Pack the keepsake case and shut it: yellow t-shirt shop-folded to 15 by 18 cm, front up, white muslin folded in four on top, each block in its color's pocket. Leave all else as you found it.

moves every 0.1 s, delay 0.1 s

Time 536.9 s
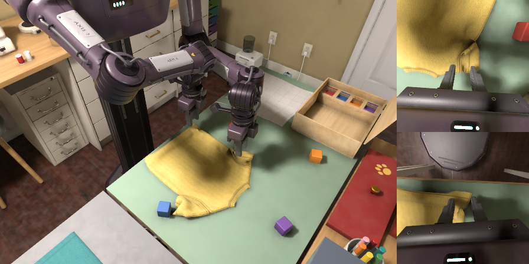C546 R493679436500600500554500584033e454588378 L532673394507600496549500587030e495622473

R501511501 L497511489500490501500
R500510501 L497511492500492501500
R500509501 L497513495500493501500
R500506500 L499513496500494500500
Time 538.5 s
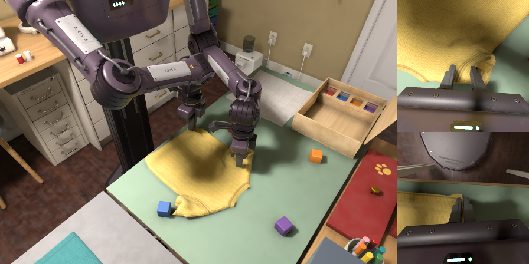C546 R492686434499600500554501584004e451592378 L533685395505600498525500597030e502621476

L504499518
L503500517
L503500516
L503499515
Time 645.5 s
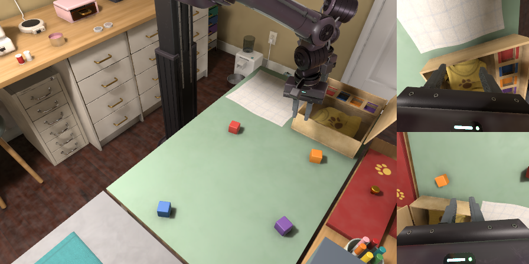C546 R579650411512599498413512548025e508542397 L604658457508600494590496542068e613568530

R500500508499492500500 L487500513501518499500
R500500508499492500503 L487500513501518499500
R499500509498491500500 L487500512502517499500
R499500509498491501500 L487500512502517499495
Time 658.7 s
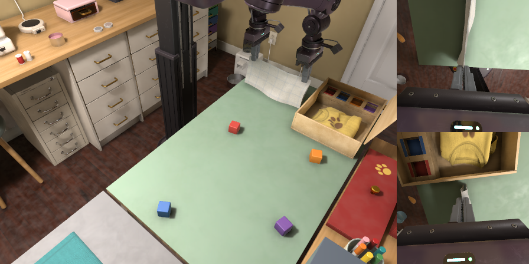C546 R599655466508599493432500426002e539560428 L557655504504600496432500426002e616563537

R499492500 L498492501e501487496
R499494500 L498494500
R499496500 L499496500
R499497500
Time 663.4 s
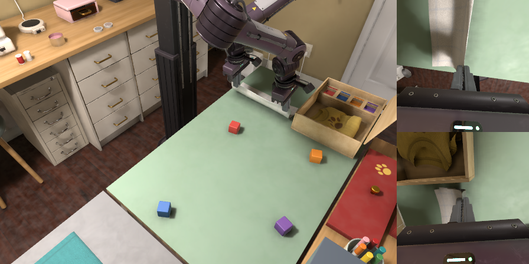C546 R579673445524597511437524426002e510567401 L537673483511599512434516427002e590570496

R493510494502500498500 L493511494
R494510494502500497500 L493511494501500499500
R495509495502500497500 L494509495501500499500
R495508496502500498500 L495508496501500499500e490510498
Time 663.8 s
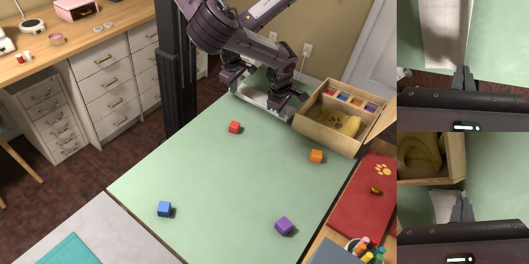C546 R577678442527595514438528427002e505569399 L534678480513598515434520428002e583573493

R496507497 L496507497501500499500e491510499
R496507497501500499500 L496506498501500499500
R497506497 L497506498
R496505497501500499500 L496506498501500499500
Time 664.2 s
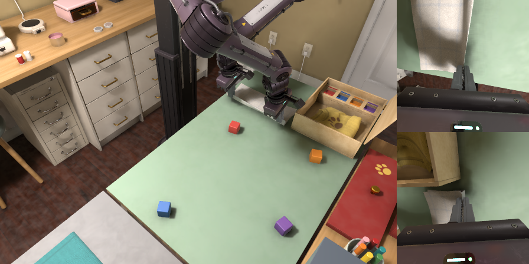C546 R575681440529594516438531428002e502571398 L533682478515598517434522428002e579577492

R497504498501500498500 L497505498
R498503499 L497503499
R498502499501500499500 L498502500
R499501500 L499502500e498506502
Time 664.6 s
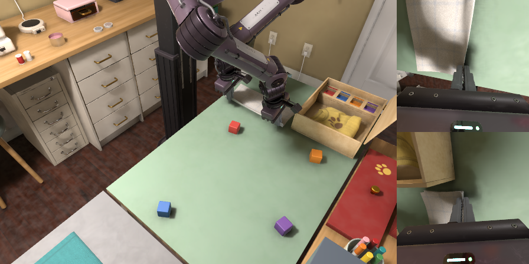C546 R573684438531594518439534428002e500572397 L531684476516597518435524428002e576578491

Le499506503
hold
L499499502500500500500
hold
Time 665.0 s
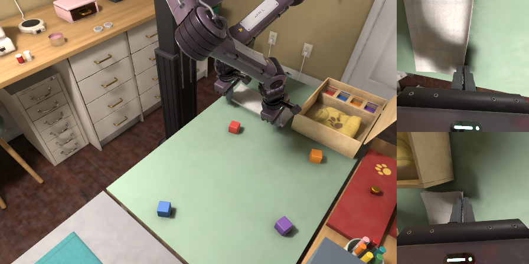C546 R573684438531593518439534429002e499572397 L531685476516597518435524428002e576580492

hold
L500500501
R500500502
R501500502
R501500502
hold
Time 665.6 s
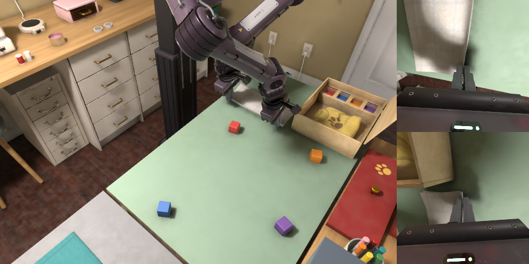C546 R573684438531593518439534428002e500572397 L531685476516597518435524428002e576580492

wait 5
R500499501500500500512 L500499501500500500512
hold
hold
hold
hold
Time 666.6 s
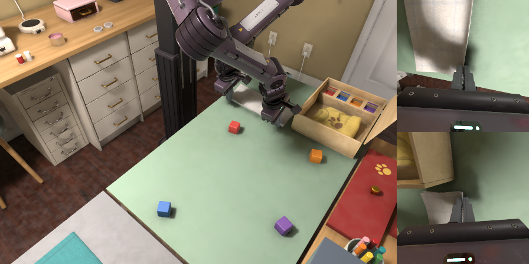C546 R574684438531593519439534429006e500572398 L531684476516597518434524428005e576580492

hold
R499499502500500500508 L499500502500500499508
hold
R500499501 L500499501500500500500
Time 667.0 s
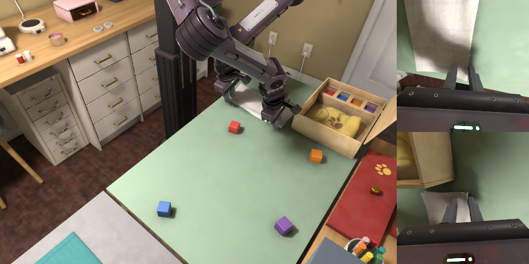C546 R573684438531593519439535429022e500572397 L531685476516597518435524428022e576580491

R500499501
L500498501
R499497501 L500497501
R499495500 L499496501
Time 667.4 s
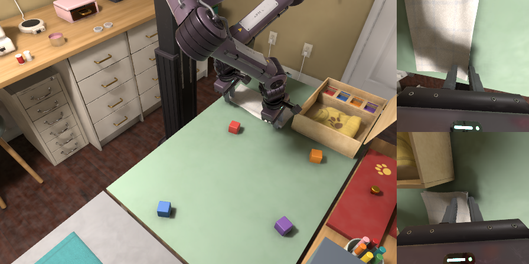C546 R574684438531593519439535429022e500572397 L531684476516597518435524428022e576580491

R498493499 L499494500
R497491499 L498491499
R497489498 L498490499
R497489498 L498489499
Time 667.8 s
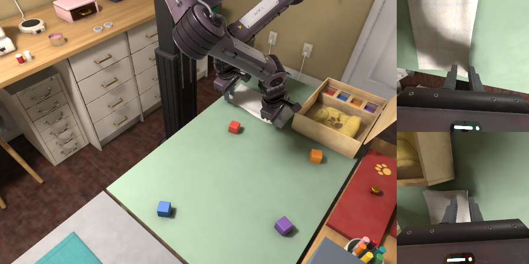C546 R572681437531593519439534429022e498571396 L530681475516597518435524428022e576579491

R498490498 L499490500
R498491499500500500506 L499491501500500500506
R498492499 L500493501
R498494500500501501512 L501494502499498500512
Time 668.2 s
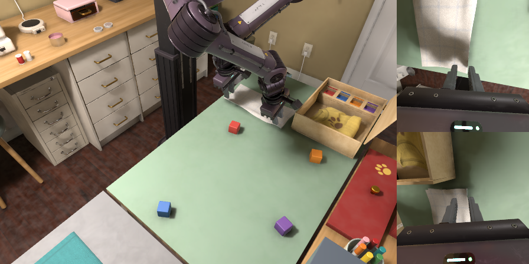C546 R572677436531593519439535429022e496568395 L530677475516597518435524428022e576577490

R498495501500504502500 L503495503498496500500
R498495501500506502505 L504495505498494501509e511493503
R498495501501508502500 L506495506497492501500
R497495502501510503500 L508495507497490501500
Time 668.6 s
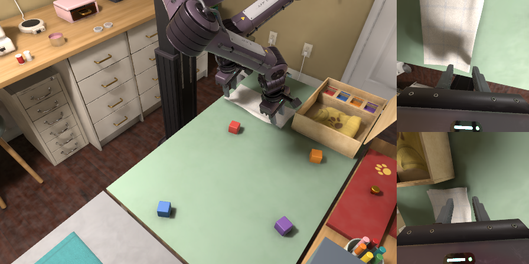C546 R571675436530594517434534433038e495567394 L531675476514598516440522423038e580575491

R496495503501512504500 L508495508496488501500e518494510
R497495503501513504500 L509495508495487501500e518488508
R497496502502514503500 L511495509495486501500e520489511
R495496502502515504500 L511496509495485501500e521496516
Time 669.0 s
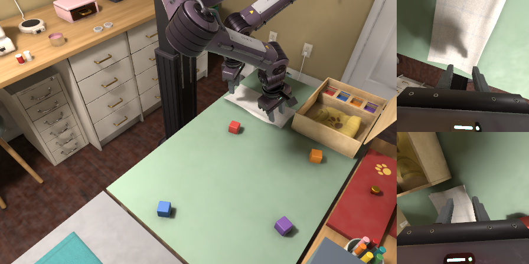C546 R570673436528595514421531447038e495568394 L535673479510599512455515412038e587572495

R495496503502516504500 L511496509495484502500e521498519
R496496504502516504500 L512497510495483502500
R495497503502516505500e505501502 L513497509495483502500
R495496504502516505500e506500502 L513497508495484501500
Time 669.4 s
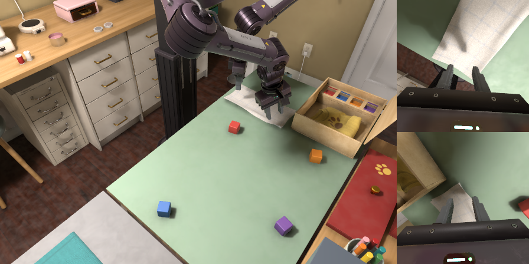C546 R568671437525596511409527470038e494569394 L541672482505600507478507403038e596570503

R495497504502516504500 L512497507495484501500
R494498504502516504500 L512497507495484502500e517502527
R494498504501515504500 L511497506495484502500e516505529
R495497505501514504500 L511498506496485501500
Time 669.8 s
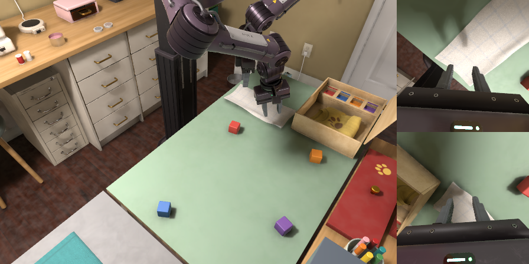C546 R565670438521597508403522494038e495570395 L546670485502600500503500400038e604570513

R495498505502514503500 L510499505497487501500
R495499504502513502500 L508499503497488502500
R494500504501511502500 L507500501497489502500
R494500506501510502500 L507500499498489501500
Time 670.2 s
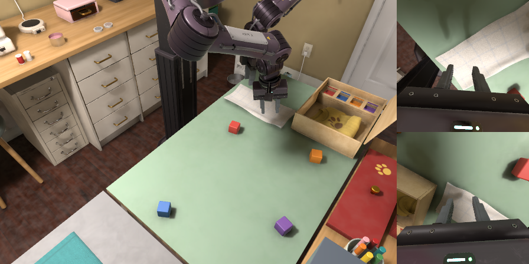C546 R563670440519598507403517514038e495571395 L551670486500600495523495403038e609571523

R494500508501511502500 L508500498499489501500
R493501509501511502500 L510501498498489501500
R492502510501511502500 L510502497498489502500
R492501511501511501500 L511502496498489502500
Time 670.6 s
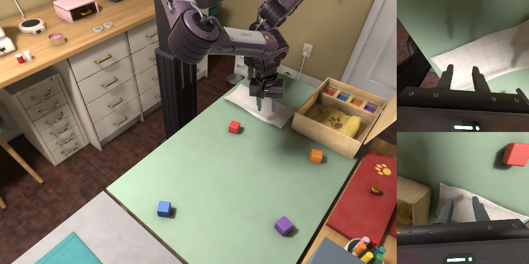C546 R561671443517598506406514530038e495573396 L555671485499600492539493408038e611572528

R492501512502511501500 L512502495499489502500
R491502512502511502500 L511502494499489502500
R491503512501511502500 L511502494498489501500
R491503513501510501500e503504503 L512502494498490501500
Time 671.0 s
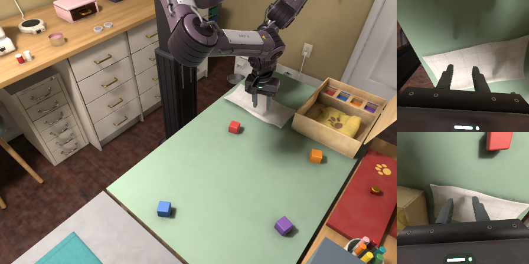C546 R557671448515599505412511546038e495576397 L560672482497599490554493416038e613572533

R491502513501510501500 L512502494499490501500
R492502511500509501500 L511502494499491501500
R493502511501508501500 L509503494499492501500
R493502510501507501500 L509502495499492501500
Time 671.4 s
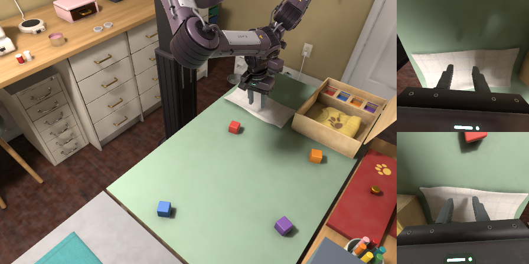C546 R554673453514599504420509559038e496579399 L565673479497599488566493425038e614572537

R494502509500506501500 L507502495499494501500e501498501
R495501508500505501500 L506501496499495501500
R496501506501504500500 L504501497499496501500
R497501504501502500500 L502500499
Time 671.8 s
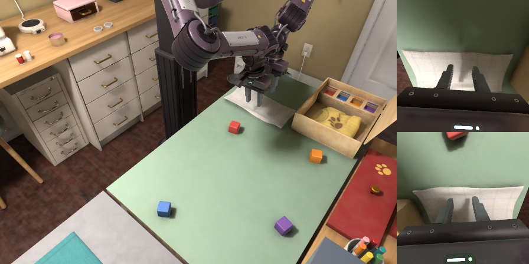C546 R552674457513599504425508566038e496581400 L569674477497599487573493432038e614572538

R497500502500501500500 L501500500500499500500
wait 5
L499499501
R499500500
hold
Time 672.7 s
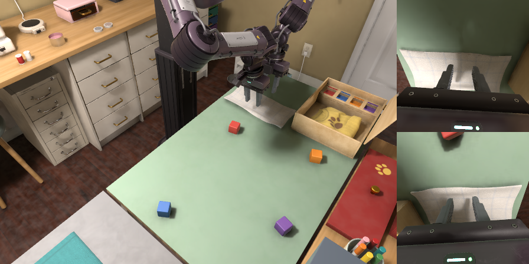C546 R551674457514599504426507567038e496582400 L569674477497599486574493433038e614572538

R499499500
hold
R500500501 L499501501
R500504501501499501500 L499504501500499501500
R500508501 L498507502501498502500
R501510502502498502500 L498510502501498502500
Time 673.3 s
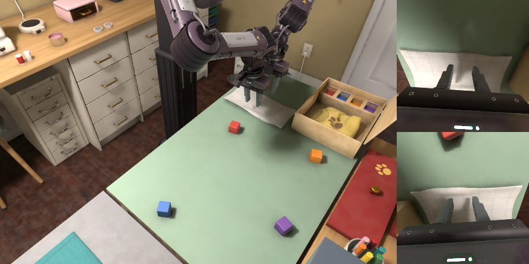C546 R551675457513599505426506567038e496582400 L569675477496599486574494433038e614573538

R501512502503497502500 L498512501501498502500
R501512502503497501500 L498513501501498503500
R500512502502498501497 L498512502501498502497
R500510501501499501500 L498510502501498502500
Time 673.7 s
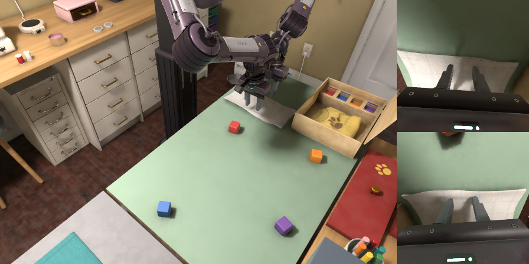C546 R552680458510599509423502564038e496584401 L569680477493599488576498435038e613576539

R500508501501499501500 L498508501501499501497
R500507501 L499507501
R499505501 L500505501
R499504501 L500504501
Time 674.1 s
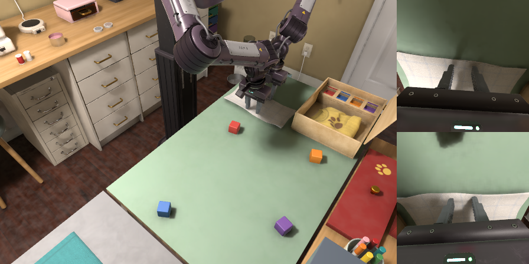C546 R552684458508599511422500563035e497585403 L568684478491599490577500437035e612578538

R499504501 L499503500
L499503500
R499501500
hold
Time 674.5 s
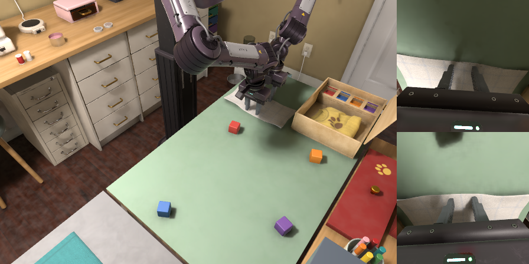C546 R552686458509599511422500563035e497586403 L568686478492599490577500437035e611579538

R499501500500500500490 L499502501499499500492
R499501500500500500490
R499501500500500500490 L499502501500500500500
hold
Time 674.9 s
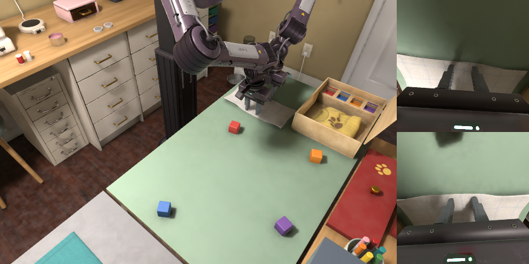C546 R552686458509599511422500563035e497586403 L568686478492599489578499437035e611579538

R499501500500500500504
hold
R499501500500500500496 L500502501500500500493
hold
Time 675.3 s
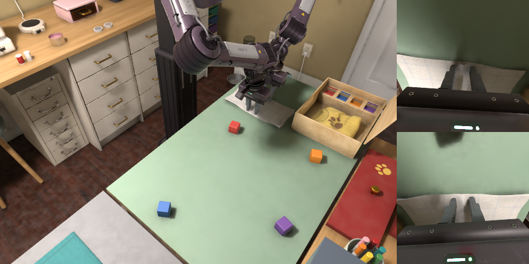C546 R552686458509599511422500563029e497586403 L568686478492599489578500437028e611579538

hold
hold
hold
hold
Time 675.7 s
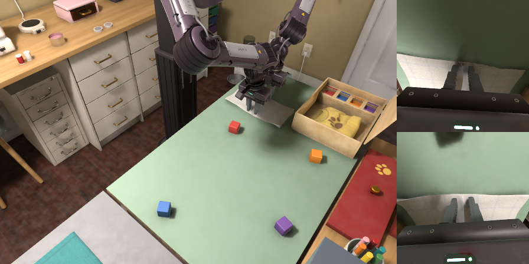C546 R552686458509599511422500563022e497586403 L568686478491599489577500437021e611579538

R499501500500500500490 L499502501500500500493
R499501500500500500490
R499501501500500500503
hold
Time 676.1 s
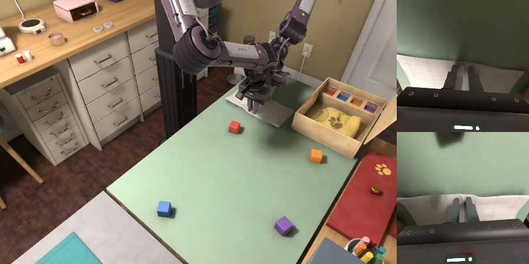C546 R552686458509599511422501563013e497586403 L568686478491599489577500437021e611579538

hold
hold
R499501500500500501492 L500502501500500500494
R499501500500500501492
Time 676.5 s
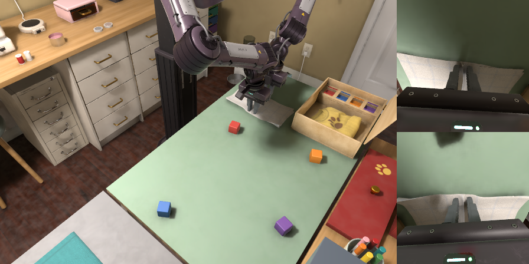C546 R552686458509599510422500563016e497586403 L568686478491599489577500437009e611579538

R499501500500501500492
hold
R498501501500500500504
R498501501500500500495 L500502501500499500495
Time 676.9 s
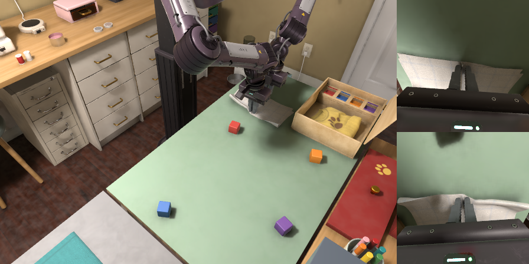C546 R552686458509599510422500563010e497586403 L568686477491599489577500437008e611579538

R499501500
hold
hold
hold
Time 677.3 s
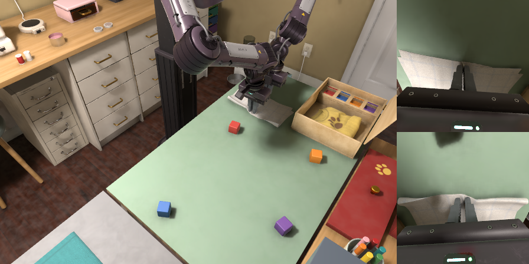C546 R552686458509599510422501563004e497586403 L568686477491599489578500437003e611579538

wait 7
R499500500 L499501501
R499499500 L499500501
R499497500 L500498501
R499496501 L500496501
R499495501 L500495501
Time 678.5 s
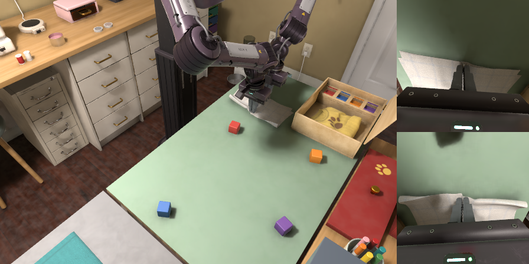C546 R552685458509599511422500563002e497586403 L568685477491599489578500437003e611579538

R499494500 L499494501
R500493500 L499493501
R500492500 L500493501
R500491501e504494498 L501491500e503493499
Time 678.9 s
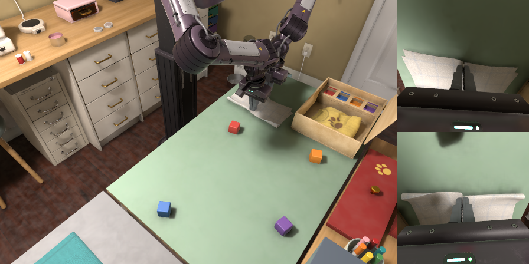C546 R552682458509599510422500563002e497585402 L568683478491599489578500437003e612578539

R500491501 L501490500e503492499
R500491500 L500491501499501499500e502494500
R499491500 L500491501
R499493500 L500493501
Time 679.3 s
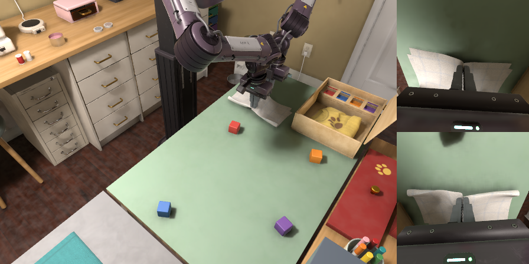C546 R553679458509599511422500563002e498583401 L569679478492599488577499437003e613575539

R500495500499500499500 L499495501
hold
R499499500 L500499500
hold
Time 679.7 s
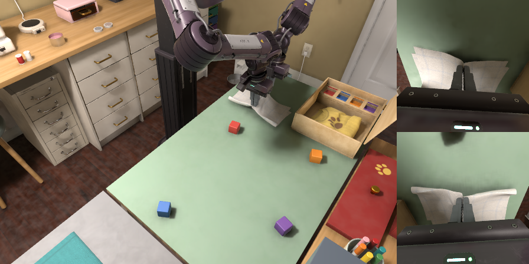C546 R553677458510599510422501563002e497582401 L569677478492599488577499437003e614574539

hold
R499497500 L499498501
R499495500 L499495501
R499492501 L500492501
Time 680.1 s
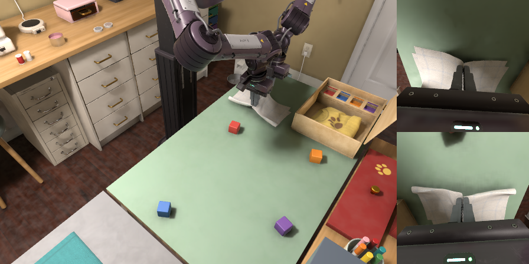C546 R553676458510599510422501563002e497582401 L569676478492599488577499437003e614574539

R500491501 L500491501
R500490500 L500489501500500499500
R500488500 L501488500
R500487500499500499500 L501488500
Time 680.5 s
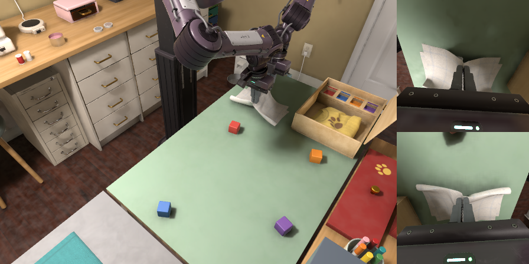C546 R553672458510599510422501563002e497581400 L569672477493599488577498437003e614572540

R500487500 L500487501
R500487501 L500486501499500499500
R501486501 L501487501
R501487501499500499500 L501487501
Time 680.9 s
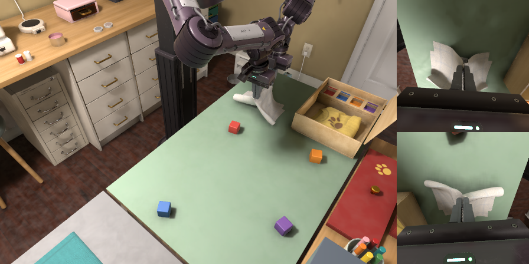C546 R554667458511599509422503563002e498578399 L570667477493599487577497437003e615569541

R501487500 L501487501
R501487500 L501487500500500499500
R501487500 L501487500
R502486500499500499500 L502486501499500499500
